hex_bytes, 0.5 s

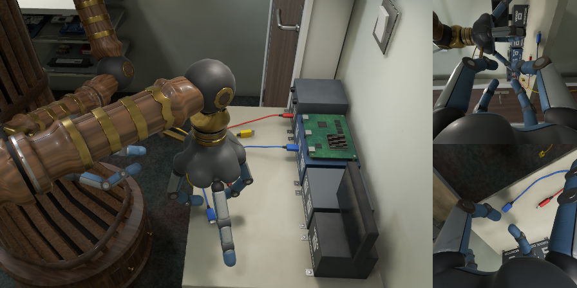R -10 615 474, 0 100 -1, 97 0 24, 28, tips 0 -24 163, 144 0 159, 0 24 162, -145 0 158. L -167 542 544, 100 3 -5, -6 71 -70, 48, tips 0 34 179, 34 0 179, 0 -34 178, -34 0 178. Camera 679, 0 69 72, 100 0 0

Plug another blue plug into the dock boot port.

801819A218038047E4DB4800800800800800800800800800800800800800800800800800800C16800800800800800800800800800800800800
